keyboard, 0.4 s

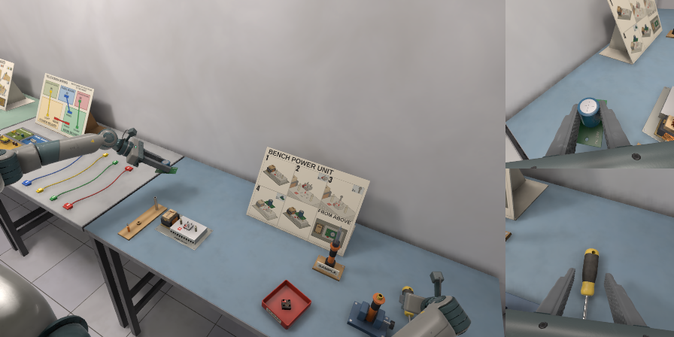R 549 883 567, 20 77 61, 95 0 -32, 54. L -323 786 1107, 79 58 21, 26 0 -97, 34. Base. Camera 938, 3 58 82, 100 -5 0

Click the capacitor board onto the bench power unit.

R> a3 r23 s9 L> d42 r8 s77 e9 x10
